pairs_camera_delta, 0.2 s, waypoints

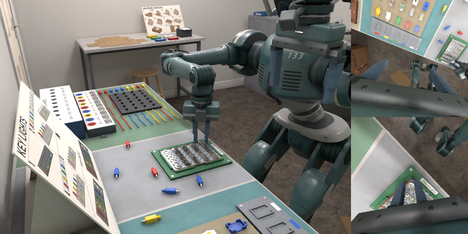R 83 68 987, 2 91 41, 99 4 -14, 24. L 238 -56 581, 3 91 41, -54 -33 77, 110. Base. Camera 501, -3 -91 -41

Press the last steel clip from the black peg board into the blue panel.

R: position x=+0 y=+0 z=-1 rotation rx=+0.1 ry=+0.0 rz=+0.0 | L: position x=+0 y=+0 z=+0 | base forward=+0 left=+0 turn_left=+0.0
